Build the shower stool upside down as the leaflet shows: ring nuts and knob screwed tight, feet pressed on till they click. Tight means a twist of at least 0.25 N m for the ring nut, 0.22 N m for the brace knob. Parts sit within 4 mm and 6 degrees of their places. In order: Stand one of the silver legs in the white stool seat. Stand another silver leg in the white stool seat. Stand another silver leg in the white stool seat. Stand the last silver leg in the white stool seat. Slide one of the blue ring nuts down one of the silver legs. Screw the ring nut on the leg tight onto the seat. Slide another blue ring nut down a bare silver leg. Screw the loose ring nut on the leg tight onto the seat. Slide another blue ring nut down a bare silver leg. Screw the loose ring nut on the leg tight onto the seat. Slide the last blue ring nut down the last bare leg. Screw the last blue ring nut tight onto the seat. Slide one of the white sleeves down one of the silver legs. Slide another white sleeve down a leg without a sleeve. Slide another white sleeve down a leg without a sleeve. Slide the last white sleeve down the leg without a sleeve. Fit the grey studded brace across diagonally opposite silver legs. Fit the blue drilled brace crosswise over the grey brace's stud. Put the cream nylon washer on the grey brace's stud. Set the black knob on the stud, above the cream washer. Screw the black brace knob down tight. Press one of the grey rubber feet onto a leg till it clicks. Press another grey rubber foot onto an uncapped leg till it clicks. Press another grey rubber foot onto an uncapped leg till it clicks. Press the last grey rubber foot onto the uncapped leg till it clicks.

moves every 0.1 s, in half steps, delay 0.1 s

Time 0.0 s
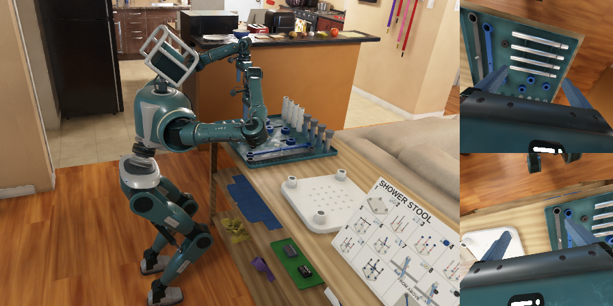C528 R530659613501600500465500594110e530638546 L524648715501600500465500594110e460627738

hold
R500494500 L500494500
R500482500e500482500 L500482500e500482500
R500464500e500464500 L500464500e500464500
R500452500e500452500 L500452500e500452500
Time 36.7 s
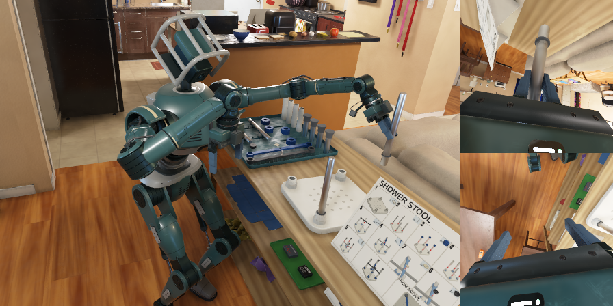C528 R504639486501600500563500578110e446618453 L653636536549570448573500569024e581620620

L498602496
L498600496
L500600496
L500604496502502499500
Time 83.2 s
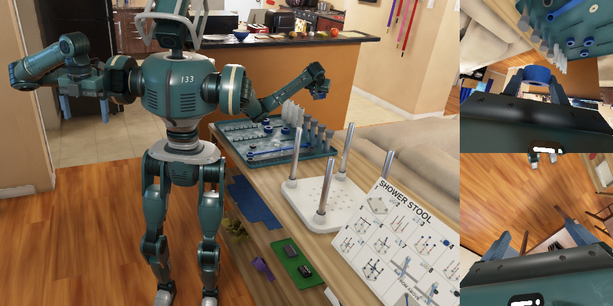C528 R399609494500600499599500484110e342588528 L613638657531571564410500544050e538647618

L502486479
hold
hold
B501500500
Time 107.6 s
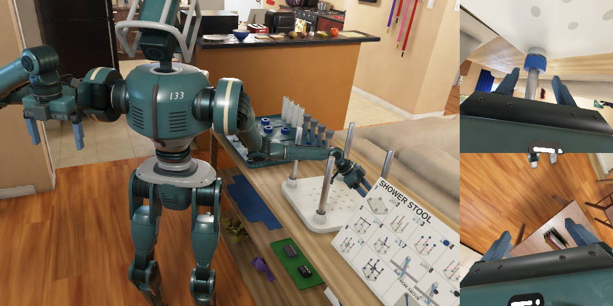C528 R396609452500600499599500484110e338588486 L649697544570567473537499593066e536662561

L498394501
L500392500
L502392499
L496394497
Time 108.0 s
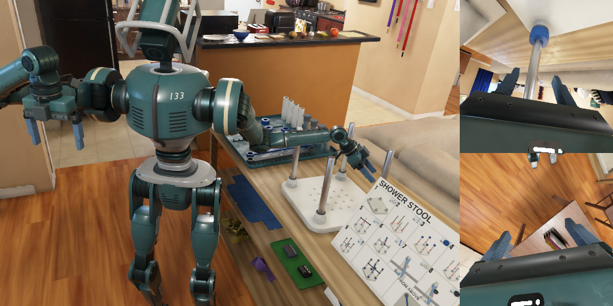C528 R396609452500600499599500484110e338588486 L649678544569567473536500593066e537657566

L491394496
L481396494e512472519
L469398491e512490501
L459404490e507492501
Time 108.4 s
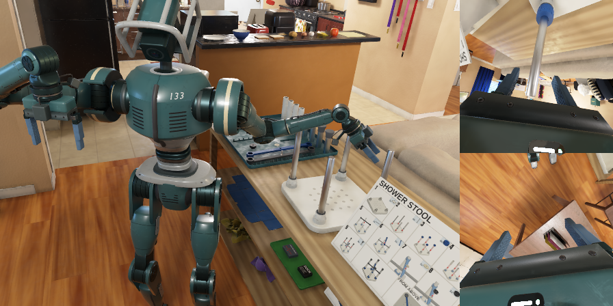C528 R396609452500600499599500484110e338588486 L645653543569567473536500593066e541649571

L453406488e509492500
L450408490e515492499
L447410489e516484505
L459430490503500501500e512478510
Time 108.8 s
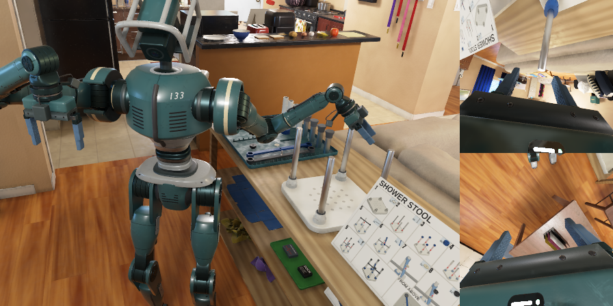C528 R396609452500600499599500484110e338588486 L635634541569567473536500593066e543647571

L479462495
hold
hold
hold
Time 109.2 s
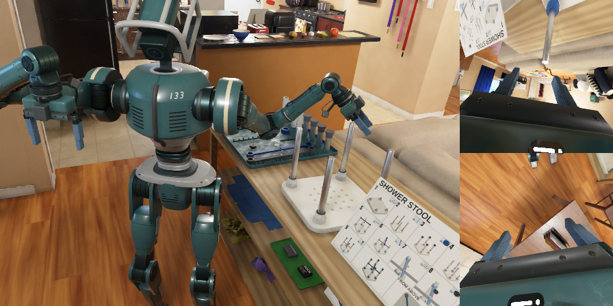C528 R396609452500600499599500484110e338588486 L632629540569567474536499593066e544645572

hold
B499500500
B494500504
B486499511
B475497520
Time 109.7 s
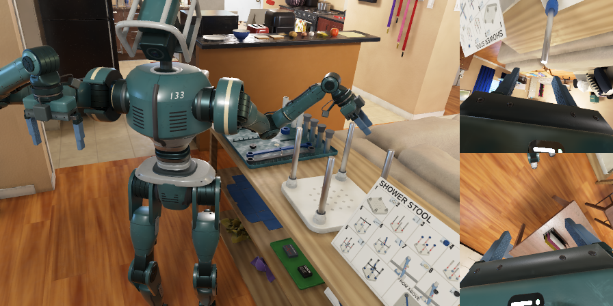C528 R397609453500600500599500485110e339588487 L632629544569567475535499594066e544645576

B465496528
B455495536
B447494542
B440492548
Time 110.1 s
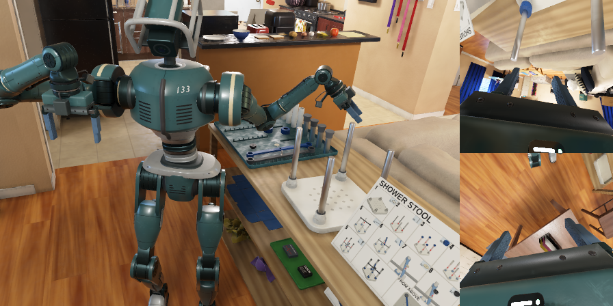C528 R405609463500600500600500493110e343588491 L632629573571567480527499596066e542645593

B436491551
B433491554
B431491556
B430491557
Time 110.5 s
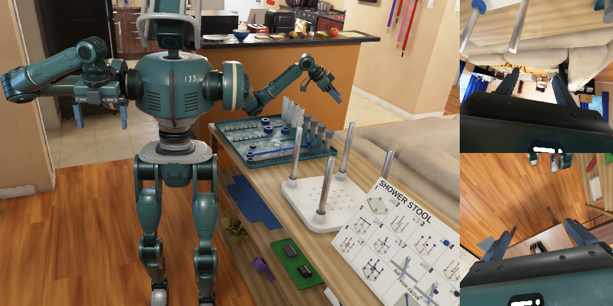C528 R418609487500600499599500510110e353588504 L623629634574567492511499599066e529645642

B430490556
B434491553
B438492550
B445493545
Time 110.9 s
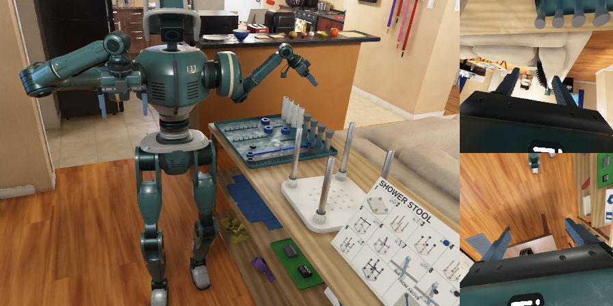C528 R425609508500600499597500524110e358588514 L608629682574567503497499600066e517645672

L500500496500500500500 B452494539
B459495533
B468497525
B479498517
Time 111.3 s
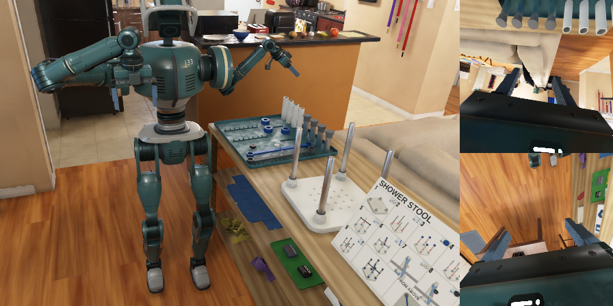C528 R429609525500600499594500535110e363588526 L590629719573567511485500599066e498645703

B490499508
L503500496
hold
hold
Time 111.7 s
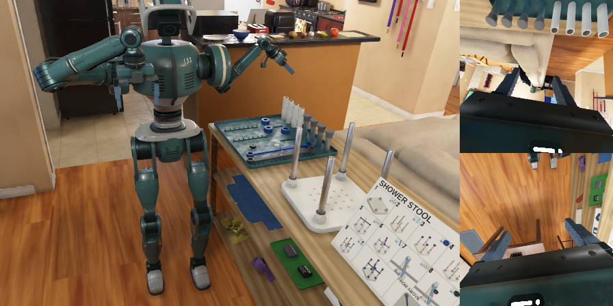C528 R430609527500600499593500536110e363588527 L588629723573567512484500599066e496645706

hold
hold
hold
L502544499500510500508
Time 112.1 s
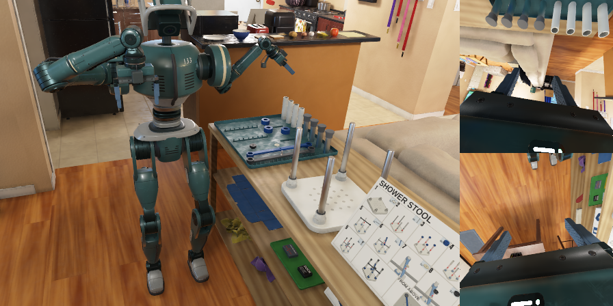C528 R430609527500600499593500536110e363588527 L588629723573567512484500599066e496645706

L503590501501520502500
L505616504499526503500
L507610505499526503500
L508610507498526501500
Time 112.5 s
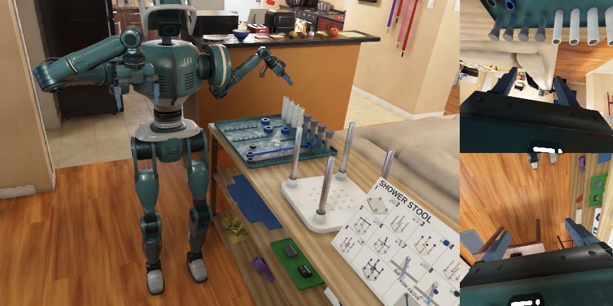C528 R430609527500600499593500536110e363588527 L589649724573568500500499600074e491653700

L507610510500524500500
L508610512501524502500e504526478
L508606512501524502500e514518484
L511608512499526503500e521512489
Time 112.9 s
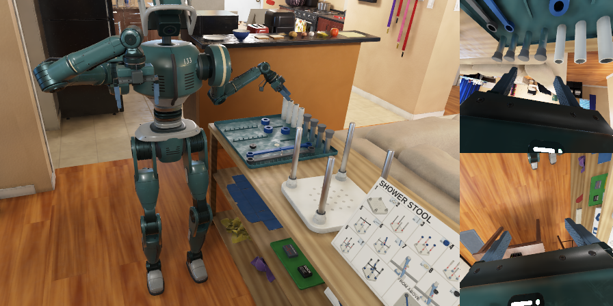C528 R430609527500600499593500536110e363588527 L591670726572569489516499599074e491657696

L509608513501524502500e528506493
L509608513501524502500e536504495
L509608513501524502500
L510608515501524502500
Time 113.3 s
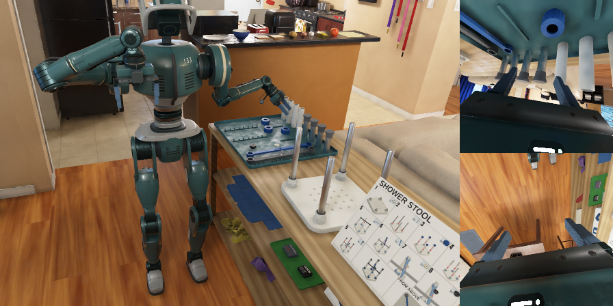C528 R430609527500600499593500536110e363588527 L593695729567570475535500594074e499659694

L507602514501524502500
L505564509
L500524504501506502500
L498502501
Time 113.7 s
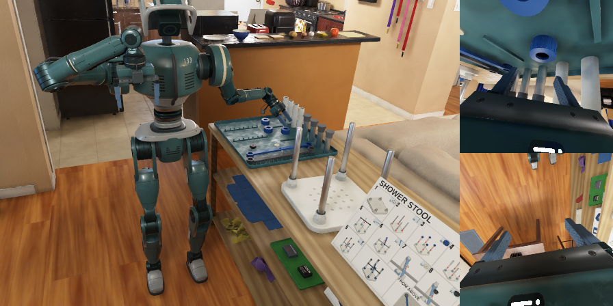C528 R430609527500600499593500536110e363588527 L594709730563570467546500589074e508657695

hold
hold
hold
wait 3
L495536507502498499500
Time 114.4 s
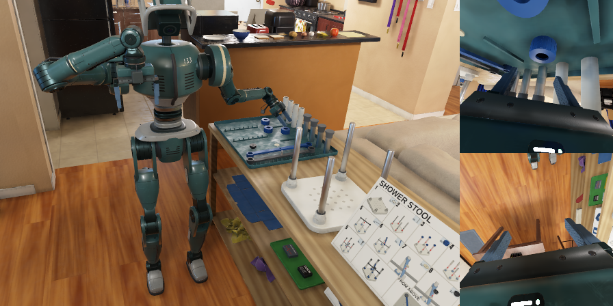C528 R430609527500600499593500536110e363588527 L594709730563571467546500589074e508657696

L488570513
L491572509
L498546505
L501522502
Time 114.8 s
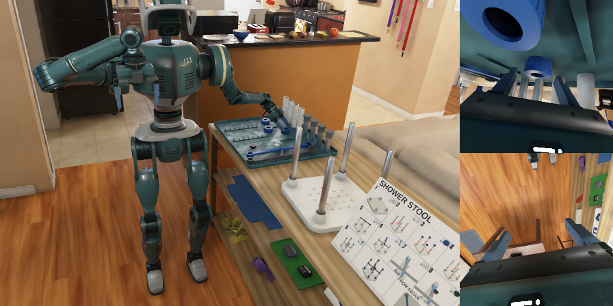C528 R430609527500600499593500536110e363588527 L593721732563570468545500589074e514655695

L498508501
hold
L500500500500500500460
L500500500500500500460
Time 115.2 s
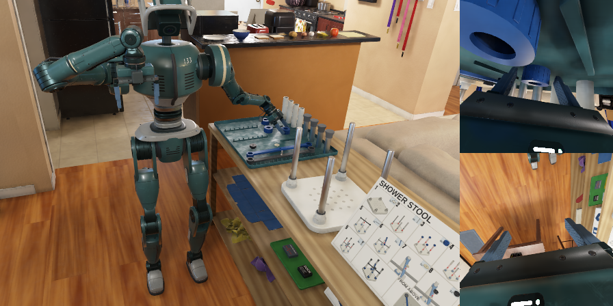C528 R430609527500600499593500536110e363588527 L593723732563571468545500589074e515655695

L500500500500500500460
L500500500500500500460
L500500500500500500460
L500500500500500500490
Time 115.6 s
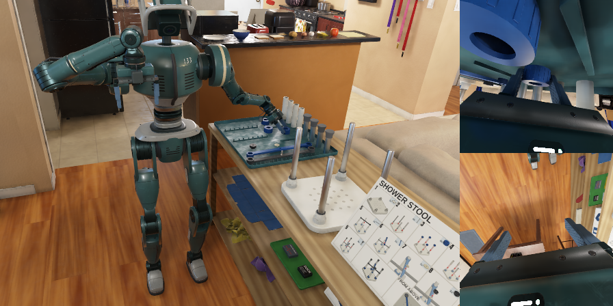C528 R430609527500600499593500536110e363588527 L593723732563570468545500589051e515655695

L500494500500500500490
L502458495500500500490
L505418484500502500500
L512408458500506500500
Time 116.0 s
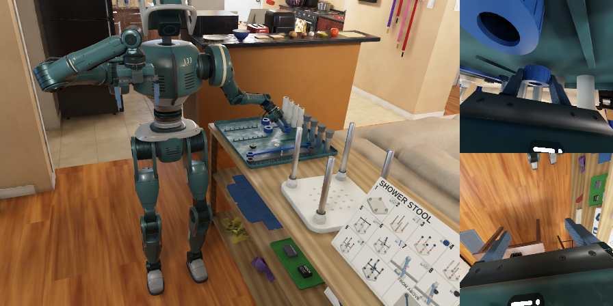C528 R430609527500600499593500536110e363588527 L593717731563571469545499589051e512656695

L522422433498508501500
L529434416498510501500
L530440410500510500500e489518483
L530442408499510498500
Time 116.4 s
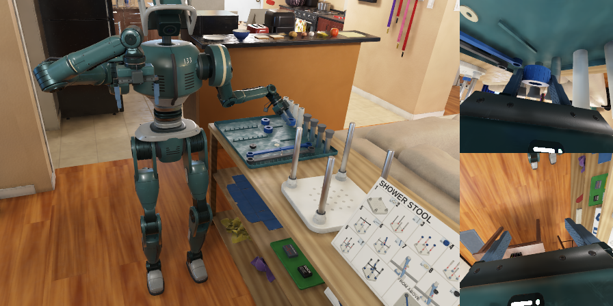C528 R430609527500600499593500536110e363588527 L598699715561571465551499586051e503660693

L531442408497510499500
L530444410498510501500
L532442409500510500500
L530442410500510500500
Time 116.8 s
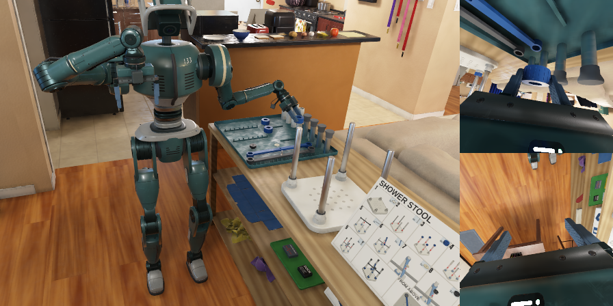C528 R430609527500600499593500536110e363588527 L605687696558571461556499583051e504662691

L530442410500510500500
L530442410500510500500
L530442410500510500500
L530442410500512500500
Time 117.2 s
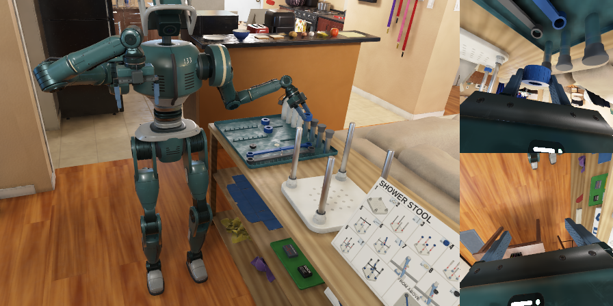C528 R430609527500600499593500536110e363588527 L611675678556571457562499579051e511661690

L532442409500512500500e554492488
L530444410498510501500
L532442409499510498500
L530442410500510500500
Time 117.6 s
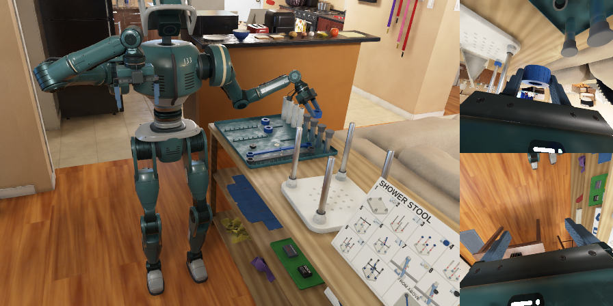C528 R430609527500600499593500536110e363588527 L618663659552571453568499574051e523658688

L530442410500510500500
L530442410500510500500
L530442410500510500500
L530442410499510498500
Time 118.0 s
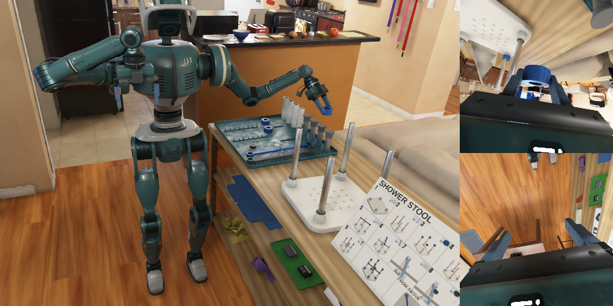C528 R430609527500600499593500536110e363588527 L624653643549571450572500569051e533654685

L531444412499508498500
L530446410500508500500
L531450408500510500500
L533464402500512500500
